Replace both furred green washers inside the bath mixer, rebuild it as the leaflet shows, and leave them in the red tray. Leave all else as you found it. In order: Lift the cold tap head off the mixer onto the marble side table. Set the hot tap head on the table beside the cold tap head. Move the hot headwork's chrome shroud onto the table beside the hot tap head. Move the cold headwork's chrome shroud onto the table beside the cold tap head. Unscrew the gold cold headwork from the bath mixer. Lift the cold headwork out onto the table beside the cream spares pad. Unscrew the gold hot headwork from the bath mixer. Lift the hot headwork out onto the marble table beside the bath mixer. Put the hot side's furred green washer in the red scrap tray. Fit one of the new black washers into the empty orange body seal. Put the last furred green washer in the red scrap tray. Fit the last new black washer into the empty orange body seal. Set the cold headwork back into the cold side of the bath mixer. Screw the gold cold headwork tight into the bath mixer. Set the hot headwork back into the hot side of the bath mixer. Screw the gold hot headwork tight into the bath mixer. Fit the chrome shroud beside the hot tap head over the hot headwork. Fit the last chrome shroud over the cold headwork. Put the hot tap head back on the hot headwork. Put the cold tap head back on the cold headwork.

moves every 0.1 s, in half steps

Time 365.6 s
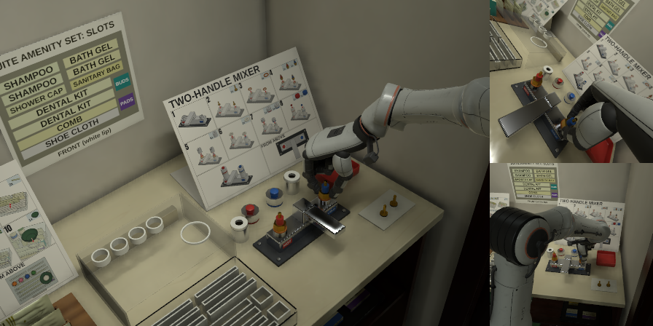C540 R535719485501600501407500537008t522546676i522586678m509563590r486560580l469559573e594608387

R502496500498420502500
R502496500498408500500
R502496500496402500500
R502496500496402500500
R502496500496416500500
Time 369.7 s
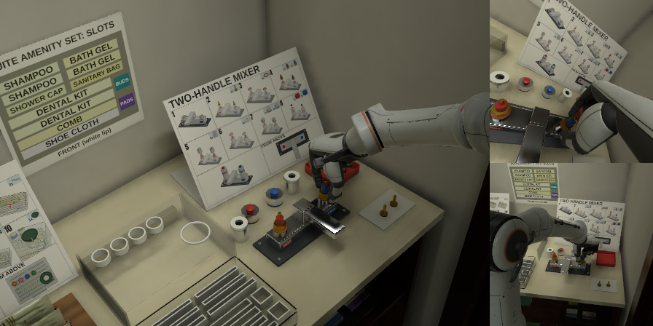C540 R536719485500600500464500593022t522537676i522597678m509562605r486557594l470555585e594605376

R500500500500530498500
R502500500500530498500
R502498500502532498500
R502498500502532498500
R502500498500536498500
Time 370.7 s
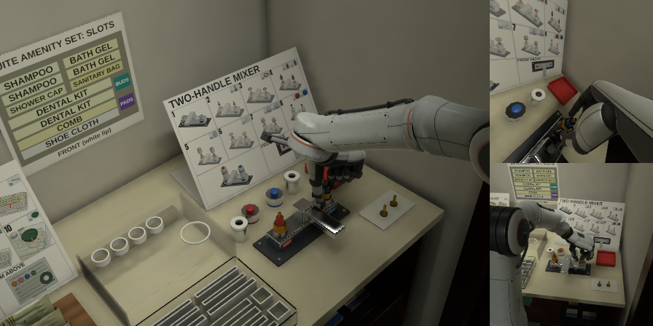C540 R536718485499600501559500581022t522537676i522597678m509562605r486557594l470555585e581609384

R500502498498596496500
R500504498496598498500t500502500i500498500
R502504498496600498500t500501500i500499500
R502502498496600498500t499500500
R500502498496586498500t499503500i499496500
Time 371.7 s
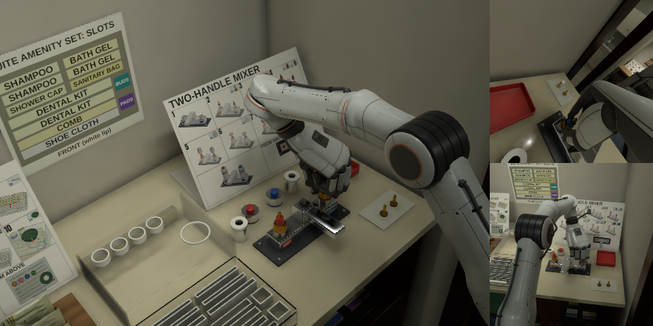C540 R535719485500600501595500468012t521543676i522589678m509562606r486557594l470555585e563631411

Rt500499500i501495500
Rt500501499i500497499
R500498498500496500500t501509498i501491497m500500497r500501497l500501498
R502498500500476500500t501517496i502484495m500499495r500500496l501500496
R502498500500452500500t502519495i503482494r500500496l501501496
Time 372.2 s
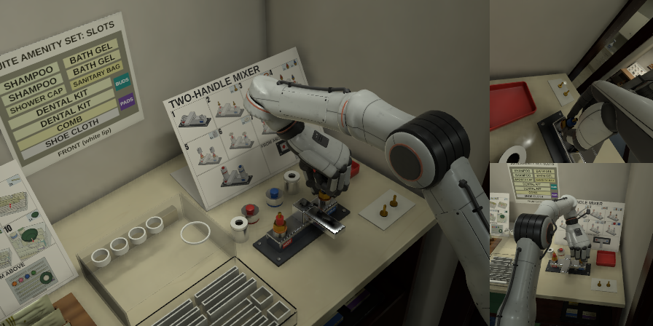C540 R536719485500600500597500476009t522544676i522586678m509562603r486557591l470556582e563630409

R502498500500426500500t502519495i503481494m500500495r500500496l501501496
R502498500500406500500m500500495r499500496l501501496
R502498500502400502500m500500496r499500496
R502498498502400502500m500500496r500501496l500501497
R502498498502402502500m500500496r500501496l500501497
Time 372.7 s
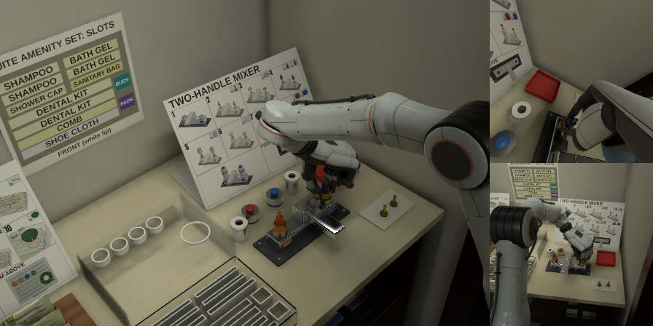C540 R535719486500600499583500556008t522544676i522586678m509562596r486557585l470557577e574614392

R502498500502404502500m500500496r500501496l500501497
R502498498502408502500m500500496l500501497
R502498498502414502500t501519494m500501497r499502498
R502498498502420504500
R504498498500432504500t501519494m500502498r499502499l500501499
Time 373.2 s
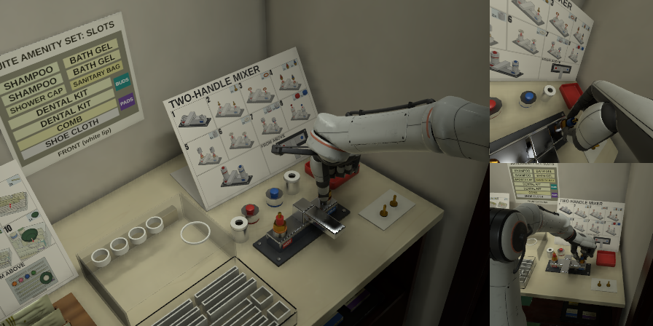C540 R535719486501600499513500599009t522545676i522586678m509563590r486559581l469559573e589606378

R504498498500452502500
R504498500500466502500r500502499
R504498500500470504500
R504498500500470504500
R502498500500470502500
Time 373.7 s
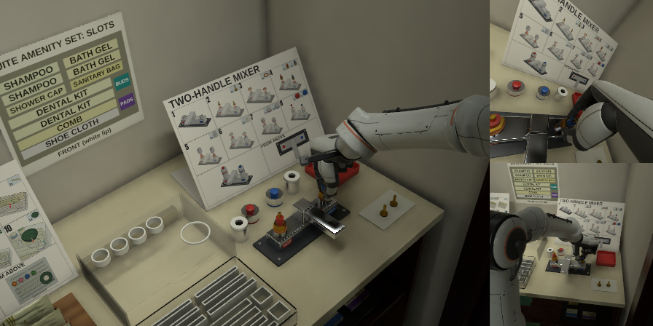C540 R535719486500600500475500597009t522545676i522586678m509564589r486561580l469560572e593605376

R502498500498470502500
R504498500498470502500
R502498500500472502500
R502498500500472502500
R502498500498470502500
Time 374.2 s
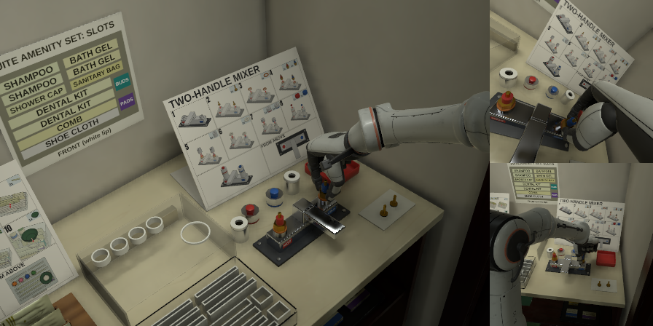C540 R535719486501600501449500586009t522545676i522586678m509564589r486561580l469560572e594605377

R502498500498470502500
R502498500498472502500
R502498500498472502500
R502498500498466502500
R502498500498456502500
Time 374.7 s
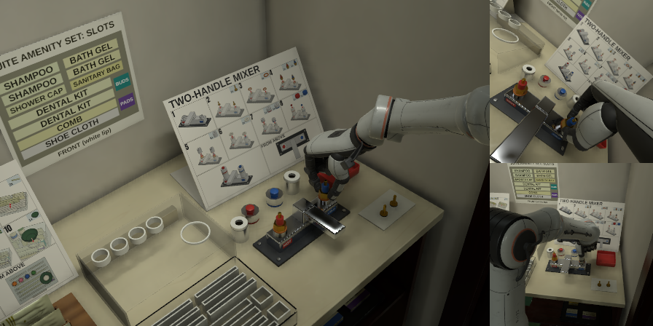C540 R535719485501600501426500567009t522545676i522586678m509564589r486561580l469560572e594606381

R502498500498448502500
R502498500498444502500
R502498500498436502500
R502498500498422502500
R502498500496412500500
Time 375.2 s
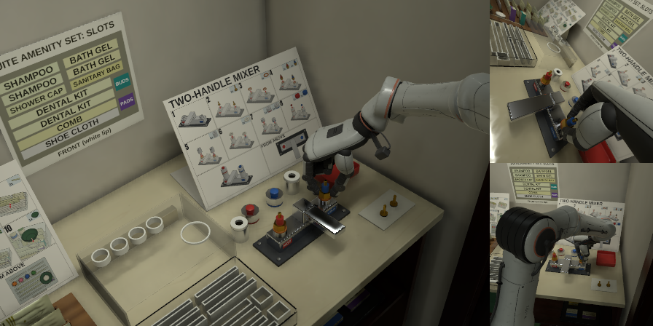C540 R535719485500600502401500514009t522545676i522586678m509564589r486561580l469560572e593611394

R500498500496406500500
R502498500496404500500t500516496i502483495
R502498500494416500500t500507498i501493498
R500498500494432498500t500499500i501500500
R500498500496458498500t500499500i500501500
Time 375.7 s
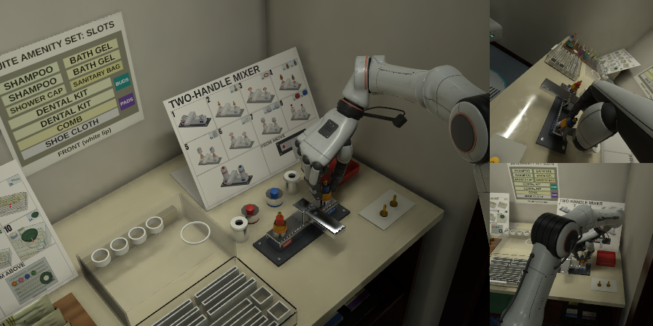C540 R535719485499600502421500439011t522544676i522588678m509564589r486561580l469560572e586624414

Rt500498500i500501500
R502498500496518498500t499498500i499501500
R502498500498548498500t500496500i500504500m500500501r500500501l500500501
R502498500500572500500t499494500i499509499m500500503r500500504l500499502
R502496498500590502500m500498510r500499506l501497507
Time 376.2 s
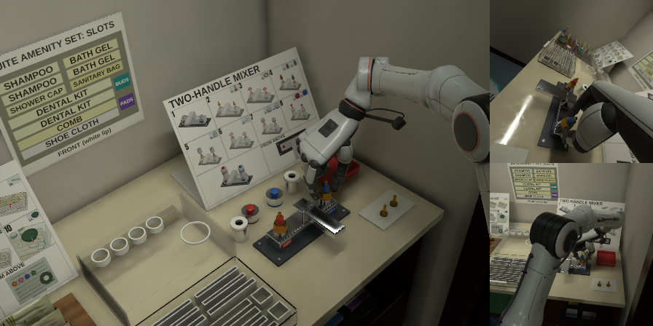C540 R535719486501600499408501460019t522539676i522594678m509564590r486561581l468559573e589621410

R502496498502598502500i500503500m500499506r500497509l502495507
R502496498504598500500m499499509r500498505l501498507
R502496498504590500500m499499508r500500503l500501504
R502494496504574502500r500500503l501500503
R502494496504562502500m500500503l501500502
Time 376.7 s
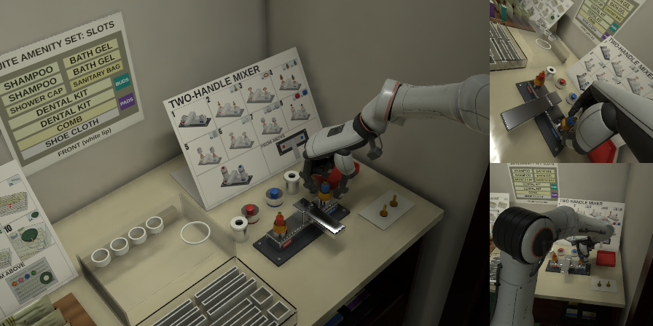C540 R536719486500600498409501542022t521536676i522597678m509561604r486559590l469556583e594609389

R502496498504556500500r500499502
R500498498504552500500r500499502l500500501
R500498498504540500500
R500496498502532498500
R500496498502530498500
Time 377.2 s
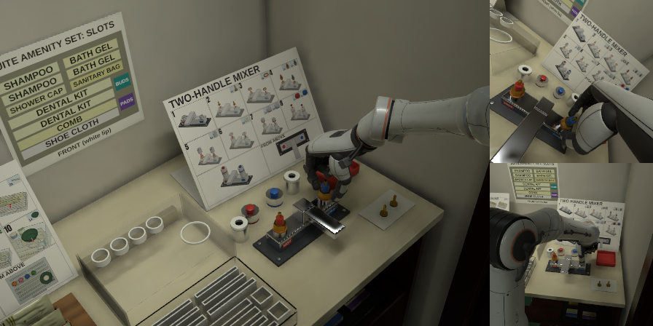C540 R536719486500600499435500576022t521536676i522597678m509561605r486557593l470555584e594606380

R500498498502530500500
R500498498502530500500
R500498498500530498500
R500498498500530498500
R500498500502530498500
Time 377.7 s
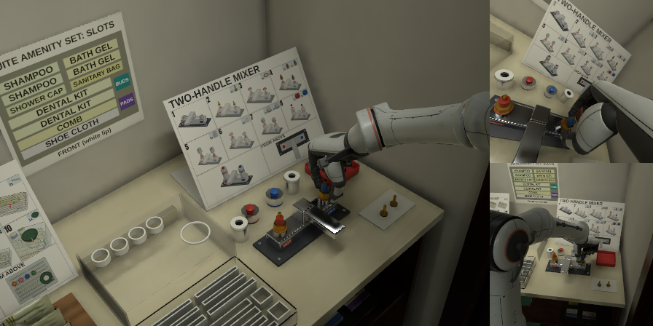C540 R536719485500600499459500591022t521536676i522597678m509561605r486557593l470555584e594605376

R500498500502530498500
R500498500500532498500
R502500500500532500500
R502500500500530498500
R502498498500530498500
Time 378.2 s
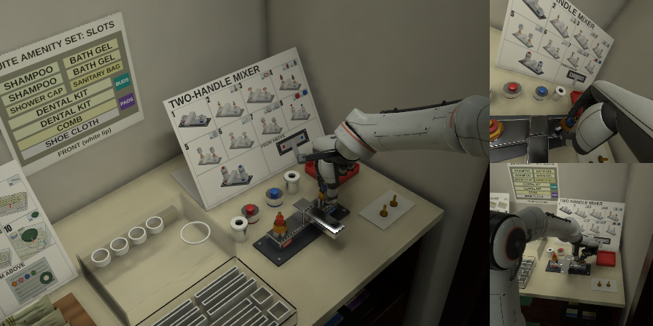C540 R536719485499600499487501599022t521536676i522597678m509561605r486557593l470555584e592605376

R500498500502536498500
R500500498500556498500
R502500500500576498500
R502498500500586496500
R500500500500592496500
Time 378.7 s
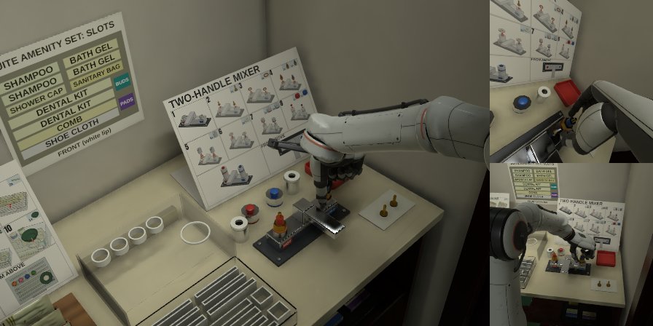C540 R536718485499600500543500590022t521536676i522597678m509561605r486557593l470555584e584608381

R500502498500596496500
R500502498498596496500
R500502498498598498500t500502500i499497499
R500502498498602498500i500497499
R502502498496602498500t500501500i500498500
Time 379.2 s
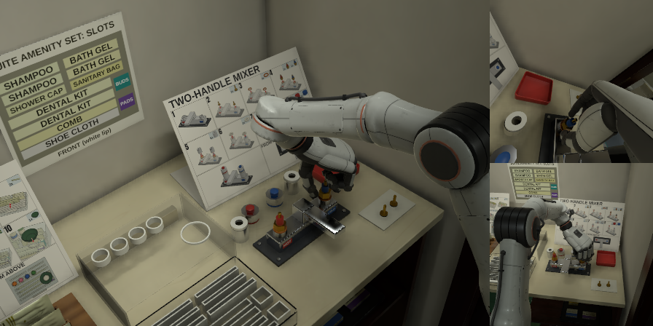C540 R536718486500600502598500520020t522538676i522595678m509561605r486557593l470555584e568620399

R500502498496588500500t500504500i500497500
R500504498496568500500
R502502498496538500500i500496500
Rt500503500i500496500
R500500498498502502500t500503500i500496500
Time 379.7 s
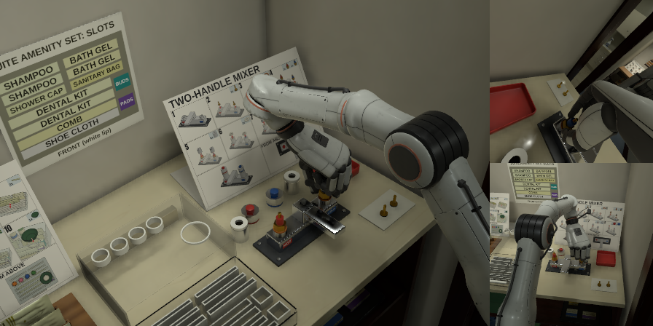C540 R536719485501600500595500469013t522542676i522591678m509561605r486557593l470555584e563631411

R500500498t500503500i500496500
Rt499498500i500496500
Rt500501500i500498500
Rt500509498i501492498m500500498r500500498l501500498
Rt501517496i502485495m500500495r500500496l501501496
Rt501519494i502482493r500500496
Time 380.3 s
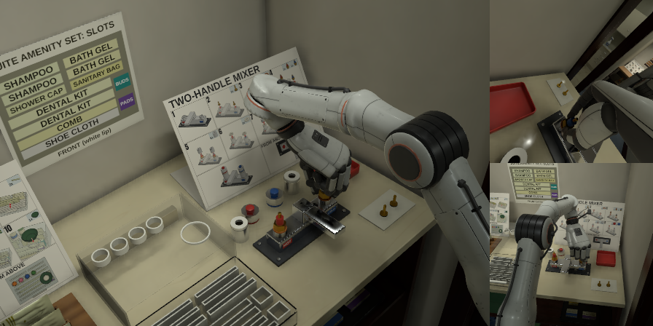C540 R535719485500600500595500469009t522545676i522587678m509562602r486557591l470556582e563631411

Rm500500495r500500496l501501496
Rt501519494i503481494m500500496r500500496l501501497
Rm500500496r500501496l500501497
Rm500500496r500501496l500501497
R502498498500498500500m500500496r500501496l500501497
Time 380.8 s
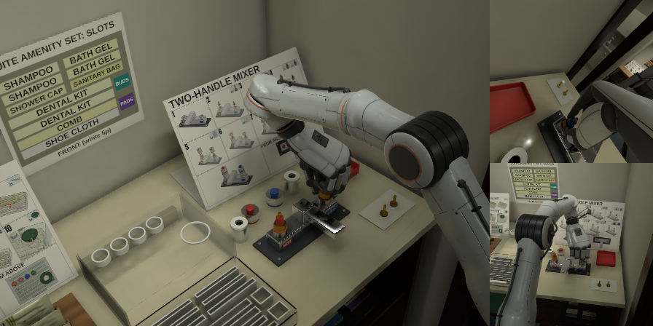C540 R535719485500600500595500469008t522545676i522587678m509562595r486558585l470558577e563631411

R502498500500478500500m500500496r499501496l500501497
R502498500500450500500m500500496l500501497
R502496500500426500500m500501497r499502498
R502496500502406500500
R502496500502400502500
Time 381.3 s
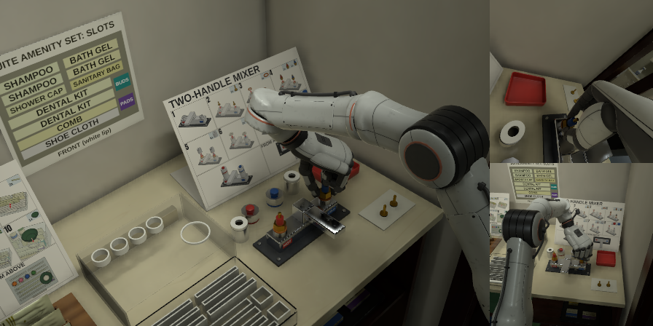C540 R535719486500600499598500520009t521545676i522586678m509563590r485560580l469559573e567621400

R502496498502398502500
R502496498502400502500
R502496498502402502500i503482494m500501499r500501499
R504498498502408502500
R504498498502416502500
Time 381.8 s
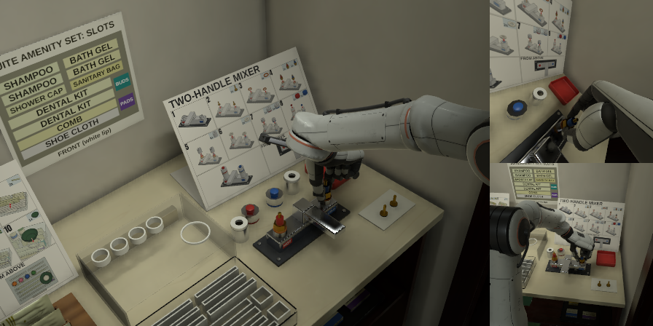C540 R535719486501600499542500591009t521545676i522586678m509564589r486561580l469559573e584608382

R504498498500422502500
R504498498500432504500
R504498498502452504500
R504498498502464504500
R504498498500470502500
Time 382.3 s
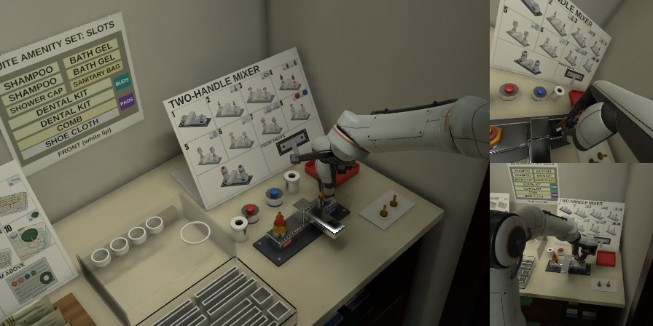C540 R535719485501600500487500599009t521545676i522587678m509564589r486561580l469559572e592605376

R504498500498470502500
R504498500498470502500
R504498498500470502500
R504498498500468502500
R504498500500470502500
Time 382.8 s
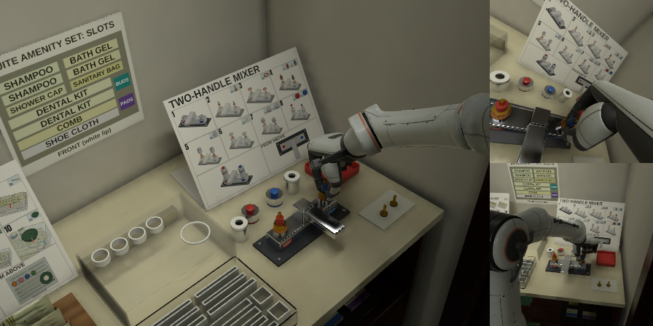C540 R535719485501600500459500591009t522546676i522587678m509564589r486561580l469559572e594605376

R504498500498470502500
R502498500498470502500
R502498500498472502500
R504498500500470502500
R502498500500470502500
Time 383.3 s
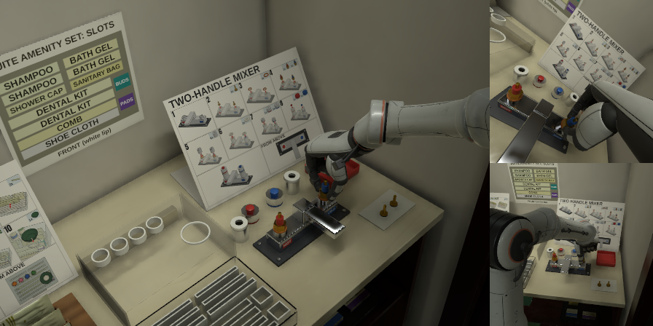C540 R535719485501600501435500576009t522545676i522587678m509564589r486561580l469559572e594606379

R502498500498466502500
R502498500498456502500
R502496500498448502500
R502496500498444502500
R502498500498438502500
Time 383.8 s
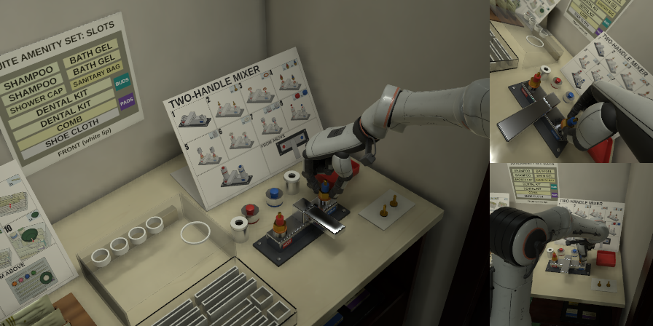C540 R535719485501600501409500542009t522545676i522587678m509564589r486561580l469559572e594608387

R502496500498424502500
R502496500498412500500
R502498500496406500500
R502498502496402500500t501516496i502484495
R502496502496416500500t501507498i501493498
